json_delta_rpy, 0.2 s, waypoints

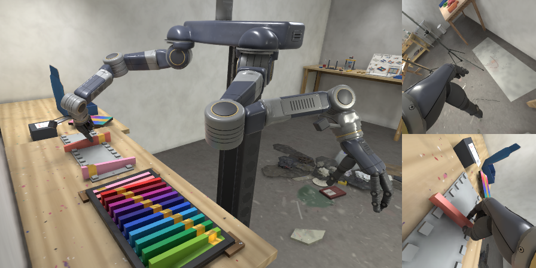R 451 -388 896, -38 0 -93, 1 -100 0, 7, tips 15 31 124, 16 63 125, 7 43 74, -10 40 66, -22 39 59. L 90 570 999, 4 -4 -100, -4 -100 4, 96, tips 15 12 123, 21 -106 124, 4 -106 125, -13 -107 122, -28 -104 102. Base. Camera 730 743 1371, -59 -71 -38, -78 62 3

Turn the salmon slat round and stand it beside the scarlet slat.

{"right": {"position": {"x": 0.1, "y": -0.1, "z": 0.3}, "grip": 0.02, "thumb": {"thumb_x": 1.0, "thumb_y": 4.0, "thumb_z": 0.0}, "index": {"index_x": 0.0, "index_y": -4.0, "index_z": 0.0}, "middle": {"middle_x": 0.0, "middle_y": 0.1, "middle_z": 0.2}, "ring": {"ring_x": 0.0, "ring_y": 0.0, "ring_z": 0.1}, "little": {"little_x": 0.2, "little_y": 0.0, "little_z": 0.1}}, "left": {"position": {"x": 0.0, "y": -0.1, "z": 0.1}, "rotation": {"roll": 0.1, "pitch": 0.2, "yaw": -0.2}}, "base": {"forward": -0.4, "left": -0.3, "turn_left": 0.0}}
